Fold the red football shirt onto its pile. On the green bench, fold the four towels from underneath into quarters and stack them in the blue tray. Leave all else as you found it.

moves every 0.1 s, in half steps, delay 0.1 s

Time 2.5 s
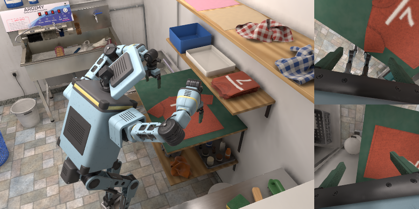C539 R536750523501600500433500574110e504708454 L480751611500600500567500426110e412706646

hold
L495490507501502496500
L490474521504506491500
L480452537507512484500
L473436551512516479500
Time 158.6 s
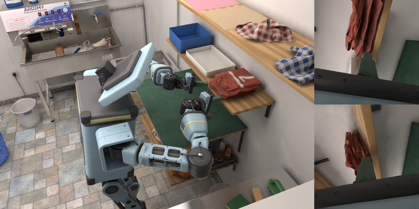C539 R572713518584518552483598494000e531711414 L561713552598517509483598494000e469712613

R509500502500500498500 L509500504e502496500
hold
R502500502
hold
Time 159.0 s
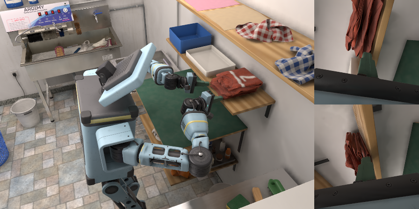C539 R573714519584517552484598494000e531711414 L562713552598517509483598494000e469711613

hold
R491500496 L491500496
R480498492 L480500494
R474498492500498502500 L474498492
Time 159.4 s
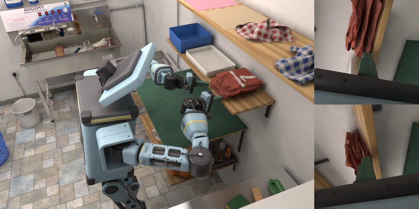C539 R572713519584517552484598494000e531711414 L561713552598517509483598494000e469711613

R472498492 L471496490500502500500
R473496490500498502500 L471496490498502502500
R473492488499498504510 L472492492499502504510
R468480487499498506508 L468482493497504505508
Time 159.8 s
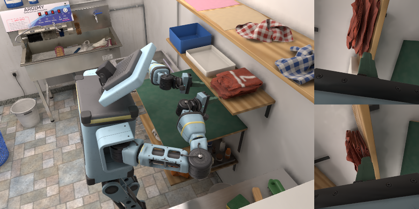C539 R566713516583518553482598494000e530711412 L555713550598518508482598494000e468711614

R468468485497498507509 L466468493497504507513
R469456482496496511500e494458483 L465456498496504511500
R475446479497496513516e492448481 L467446499495504513514
R482444482497496515500 L474444502495502513500
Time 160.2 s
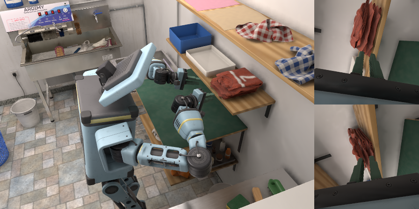C539 R559705513580525554476597492022e530706409 L547705549597525504476597492022e465706616

R489446486495498515508 L482448504495502515508e490452502
R493446489495498515500 L489448507495502515500e490452500
R494448491494498518508 L491448506493502516508
R496450491494500518500 L493450506494500518500
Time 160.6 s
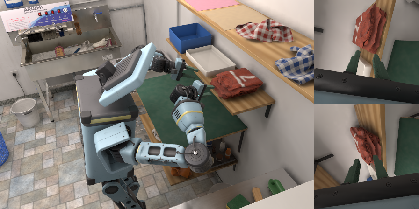C539 R557693510576535555465593488039e528696407 L544693550594535501465593489039e463696617

R496448493496500517507 L493450506494500518508
R498450492496498517500 L493450504493500516500
R498454492494498518507 L495452505493500516507
R499454494493500516500 L497454505496502517500
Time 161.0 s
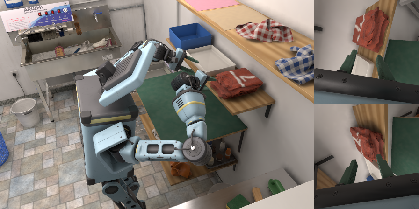C539 R556682508570547554453587485054e527688409 L542682551588547499454587484054e463688615

R499458496495500515505 L497458505496502517505
R499462496495500515500 L497462503495500513500
R501466496497500513500 L497468503494500512500
R500480498497500507500 L498480502497500507500
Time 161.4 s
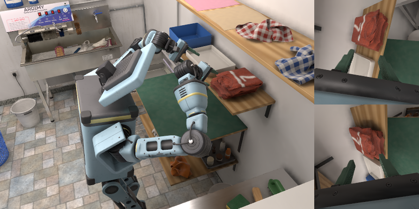C539 R556673507564557552443580481059e526681412 L541673552582557496444580481060e464682612

R500494498498500502500 L500492502
hold
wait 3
B500501500
B500503500
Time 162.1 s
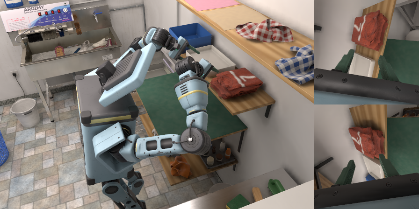C539 R556671507562559552442579480059e525680414 L541671552581558496442579481060e464680611

B499507500
B497511500
B496515500
B496518499
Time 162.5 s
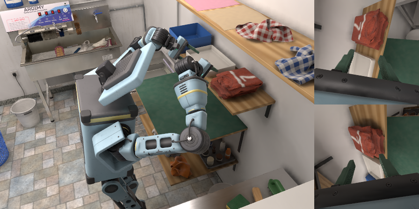C539 R555672509562559552442579481059e524680416 L540672554581559496442579481060e463680613

B496521499
B495524499
B494527500
B494530500
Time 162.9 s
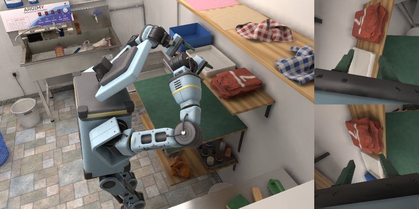C539 R550672516562559551442579481059e519680423 L536671562581558496442579481060e458680621

B493533499
B493534499
B492536499
B492537499
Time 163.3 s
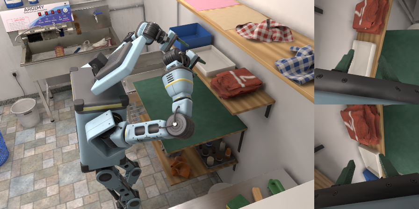C539 R543671529563559551442579481059e512680436 L528671574581558496442579481060e451680633

B492538499
B492538499
B492539499
B492539499
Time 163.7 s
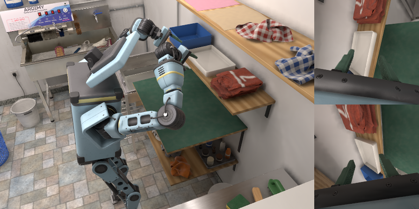C539 R534671543563559551442579481059e503680450 L520671588581558495442579481060e443680648

B492538499
B492537499
B492536499
B493534499
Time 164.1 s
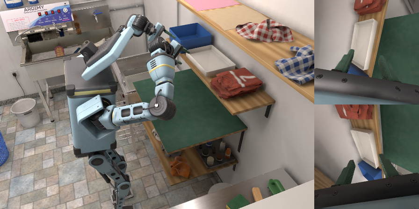C539 R526671557563559551441579481059e495680464 L512671603581558495442579481060e435680662

B493532500
B493530500
B494528499
B495525499
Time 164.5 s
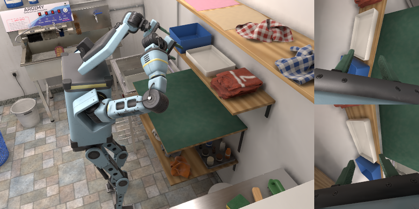C539 R519672570563559551441579481059e487680477 L504671615581558495442579481060e428680675

B496522499
B496519500
B496516500
B497512500
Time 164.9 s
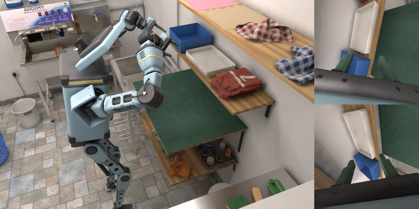C539 R514671578563559551441579481059e482680485 L500671624581558495442579482060e423680684

B498508500
B499505500
hold
hold
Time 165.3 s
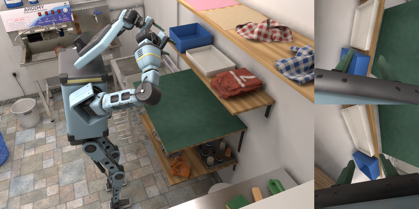C539 R511671582563559551441579481059e480680489 L497671627581558495442579482060e421680687

hold
hold
hold
hold
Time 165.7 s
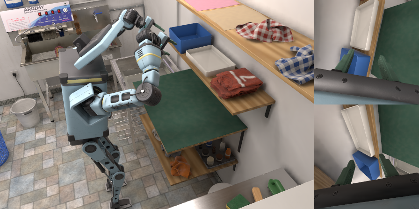C539 R512671582563559551441579481059e480680489 L497671627581558495442579482060e421680687

hold
hold
R502508502e508512506 L504508501e508512500
R509530504498500502500e527544519 L509528504498500502500e529542500
R513552505499500504500e543574527 L513552505499500504500e549572501
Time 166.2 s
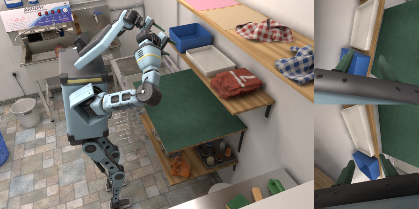C539 R512673582563559551441579481059e480680489 L498673627581559495442579481060e422681687

R511560504499500504500e547584528 L509560504e554582502
R502552500e543582527 L500552500500500500500e548578502
R491536496e532568526 L491534496e540564497
R487526497501500496500e526554523 L489526496502500498500e534552494
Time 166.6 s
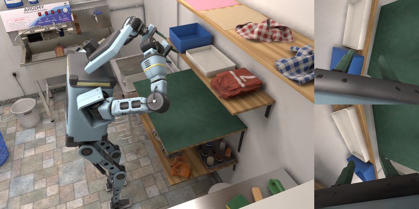C539 R514686583561561550439577480059e490698495 L500686628579561494439577481060e432698688

R489520498e522548524 L491522498501498496500e529546493
R494512499502500498500e518540527 L493514497e528538490
R496496499502500498500e508518519 L494496499502500498500e517518492
R496494499e502502510
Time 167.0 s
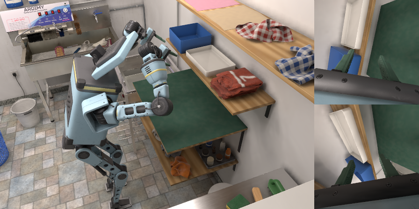C539 R512690582562559551441578481059e495709500 L498690627581559495441579481060e439708686

Re498494500
hold
hold
R502514491501506506500 L497514507495496503500e489498513
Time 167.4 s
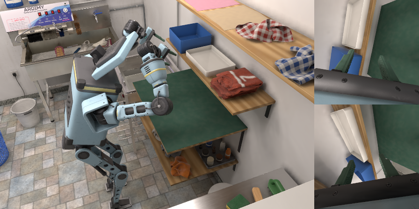C539 R512689582563559551441579481059e495709501 L497689627581558495442579482060e439708685

R500524482503510512503e498502480 L489522515490490508500e475490524
R500534473504516518500e494498464 L481534527485484514500e464490533
R499542467505520523500e491498459 L477544534481478517503e459488538
R500548465506524527500e490500457 L475550536479476517500e453490539
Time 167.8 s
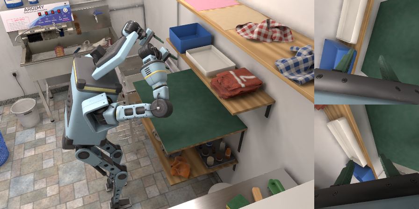C539 R512694577561564547432573489062e494709497 L495694632577564497439573469061e435707690

R500548463506524527500e488500456 L475548536479478517500e461500535
R500548463506524525500e486500456 L475546536480478519500e474514528
R500550463506524527503e486504456 L475550536480476519500e472516529
R500548465506522527500e490512463 L475550536480476519500e469516527
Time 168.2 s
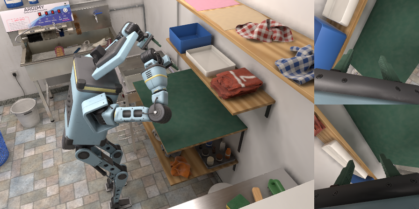C539 R512705570555573539419558506064e492709488 L489704639568573499437558448063e427707698

R498546466506522527500e491516469 L475546536478478519503
R498546466506524525500e488512464 L475546534478478519500
R498548466506524525500e485510462 L475548534479476517500
R498548464506522527500e486516464 L475548534479476517500
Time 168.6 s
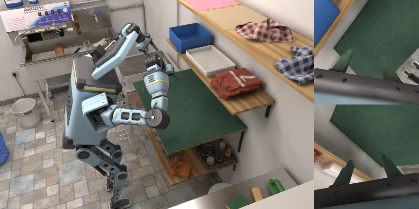C539 R511715562546582534412540524065e489711480 L484715647558582498441540429066e420711703

R498544464508522527503 L475544534479478517500
R498546466506524527500 L475546534480478519500
R499548467506524527500 L475546534480476519500
R498546466506522525500 L475546534480476519503
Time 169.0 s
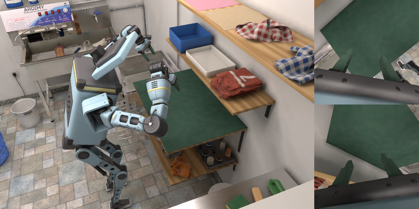C539 R511725554535588532411520541068e486716473 L478725655547588494451520415066e413718708

R496544466506522525500 L474546532480478519500
R494546466506522527500 L474546530479478517500
R494550464506522527500 L472548531479476517500
R489556461506522525500 L465554528482478518500
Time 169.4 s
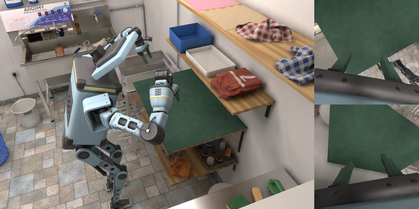C539 R510735547522592532417501556068e483721466 L472735662537592487466501406069e405724713

R483560459505520523500 L461560525482482518500
R474568457503516522500 L454568523483484516500
R470574456503514522500 L447572520485486516500
R465578453503512522500 L443578519485486516500
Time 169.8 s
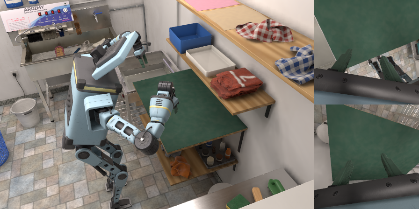C539 R505749538510594532427485567068e475727456 L463749667528594479480485403069e392729716

R464580451500512520500 L442580517485488516500
R462580451500512520500 L440580516486488518500
R463580453503514522500 L440580514486488518500
R463582453503514522500 L443582513487488515500
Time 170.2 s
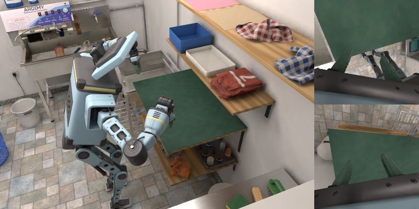C539 R497766528498594534437473573068e462731445 L451766671518594471492472404069e374731718

R462582457502512520500 L445582510487488515500
R463584465501510512500 L450584505490488510500
R465588473497510507500 L455586502497490505500
R467590481498510500500 L460590497500490502500
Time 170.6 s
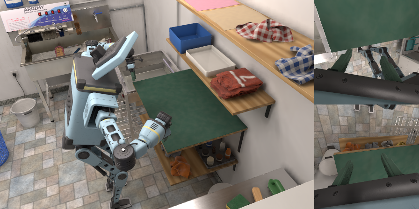C539 R489784519490593535448465578068e450730438 L439784673513593465503464407069e360729716

R468592487497508497500 L465590491502490500500
R469592491497508495500 L471590488506492499500
R472590494496508491500 L474590485509494496500
R477586499492506481500 L482586486516494490500
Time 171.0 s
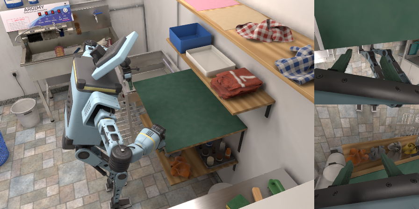C539 R482804517495594534452468582068e445729436 L432804671515594469509467406069e355728715

R482582502490502474500 L488580484523496483500
R485576507491500469500 L492574483524500480500
R488572511491500469500 L496570482524500480500
R489570513491500469500e527546519 L500568482524498480500
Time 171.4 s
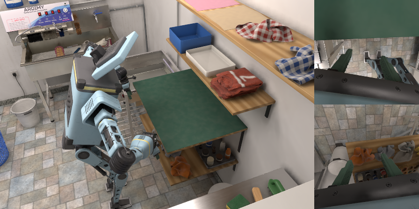C539 R478822518513595528449482584068e447734437 L429822667527595484508481402069e357733715

R491570516491500469500 L504570483527498482500e537562500
R496570519491502467500 L508572480526498480500
R493576524490502465500 L513574477528498477500
R494576530490502465500 L512576473528498479500
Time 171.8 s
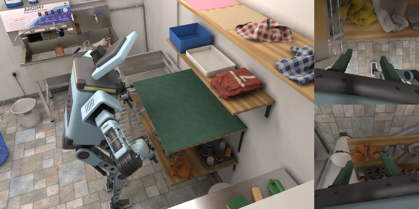C539 R476838522534592521447500585068e453746442 L429837663540592502507499400069e365747715

R496562528492502473500 L513562477523498483500
R499542521496500480500 L511544483515498486500
R500520510497500488500 L505522493
L502506498504500499500
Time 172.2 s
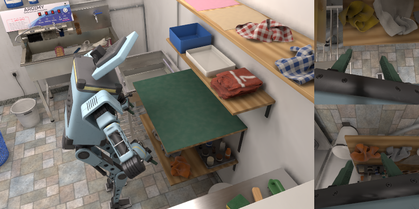C539 R474849527550585517449513585068e456764451 L431850658550585515509512401069e371765709

hold
L500500500500500500500
L500500500
R500502500 L500502500
R496514499500500502500e484520493 L498512498e485518495
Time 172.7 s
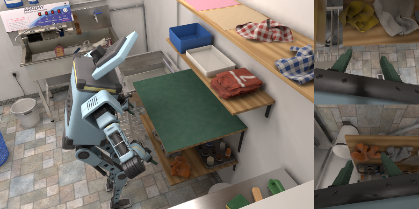C539 R475850527551585516450514585068e455765452 L431850658550585516509513401069e371766708

R494530499e466544487 L493528497500500502500e469542491
R493544497498500502500e460560486 L493544497e462558488
R498550498e461564490 L498550500500500500500e464562486
R500548500e468560493 L500548502e468558487
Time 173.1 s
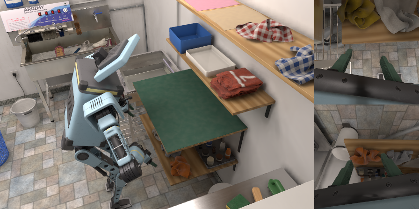C539 R473856526549585516449514585068e450773450 L430856657549586516509513401069e366774706

R502540500e476552493 L502538502e477550491
R502534502e480546494 L502534502e482546492
R502534502e480546494 L502534502e482546492
R502536502e476548495 L502538502e479548488
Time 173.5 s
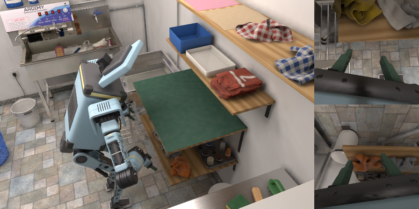C539 R474865526549585516449514585068e444785449 L430865658549586516509513401069e361786704

R502536502e472550496 L502538502500500498500e476550485
R502534502e469550497 L504534501e472550484
R502526502502500498500e466546495 L504524501502500498500e471546482
Re467530497 Le471532480
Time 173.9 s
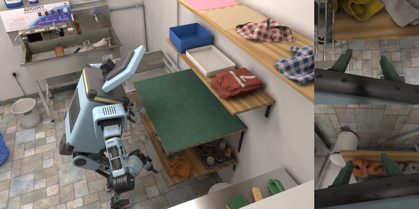C539 R474873527550585516449514585068e438796448 L431873658550585516509513401069e355796701

R502502500
hold
hold
L500502500
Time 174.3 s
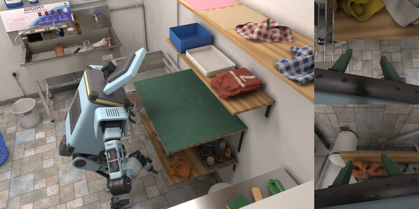C539 R475874527551585516449514585068e434800447 L431874658550585516509514401069e352800699

Re492504502
Re474510502
Re454518504
R498500500e443522509
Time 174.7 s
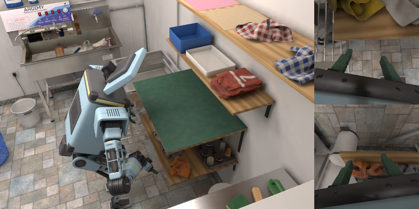C539 R475875527551585516449514585068e432801448 L431875658550585516509513401069e352800698

Re436524515
Re434524517
R498502500e433524521
Re432524526
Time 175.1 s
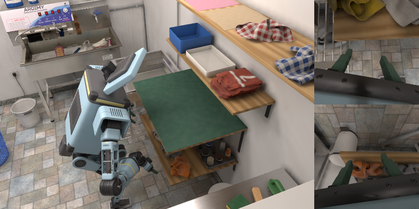C539 R475874527551585516449514585068e419805450 L431875658550585516509514401069e352800699

Re429526532
R500502500500500502500e431526538
Re432524544
R498500502e433522548
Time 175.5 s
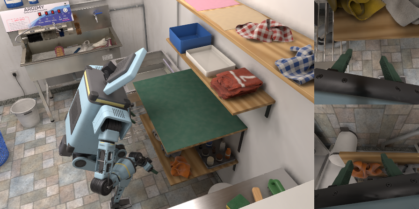C539 R475875527550585516449514585068e404811457 L431875658550585516509513401069e352800699

Re434522554
Re436522560
Re440520563
Re444518568
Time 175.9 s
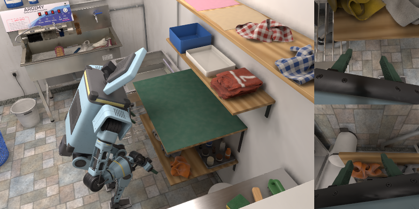C539 R475875527550585516449514585068e390815468 L431875658550585516509513401069e352800698

R500500502e449516573
Re457514571
R500500500500500500500e474508547
Re489502517
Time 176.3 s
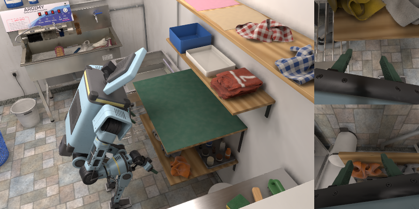C539 R475874527551585516449514585068e379819483 L431875658550585516509514401069e352800698

R500500500
hold
hold
R508504510500498500500
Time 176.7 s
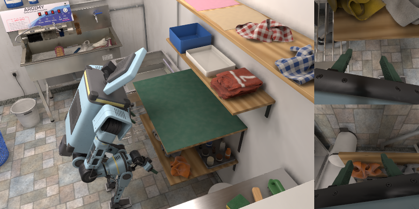C539 R475875527551585516449514585068e378819485 L431875658550585516509514401069e352800698

R519510522498496500492
R532514534496496501500
R540516542497494503493
R545516547497494503500
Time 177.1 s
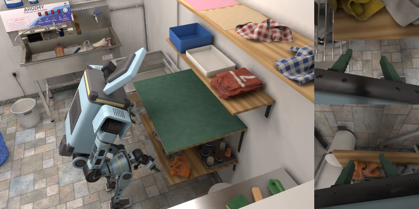C539 R480877532550585516447515584054e383823488 L431875658550585516509514401069e352800698

R547516547497494503496
R547512545495494503500
R546508541491494504500
R546504541488496509500
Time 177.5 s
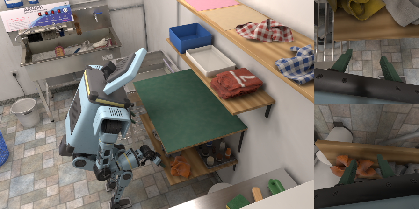C539 R490880542547587515443517580050e395831496 L431875658550585516509514401069e352800698

R550500538484498512497
R552498538482500512500
R549496534482500512500
R539494528486498509500
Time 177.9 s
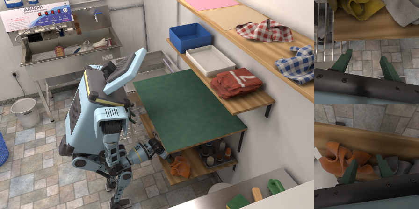C539 R501880550539592504441522578047e412836507 L431875658550585516509514401069e352800698

R527496521489498507500
R514498509 L500500500
R505498503498500502500
hold
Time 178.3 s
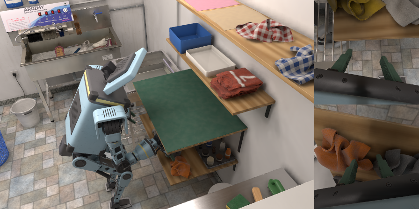C539 R506880553535594499439524576047e422837514 L431875658550585516509513401069e352800698

R500500500
hold
R500504498
R500510498499500504503
R498514498496500509500
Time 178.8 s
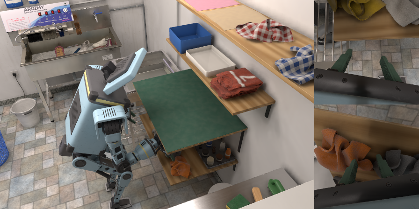C539 R506880553534594498439524575048e422837514 L431875658550585516509514401069e352800698

R498516498496498509500
R498518498496498509500
R497518497496498511500
R498518498496498511500
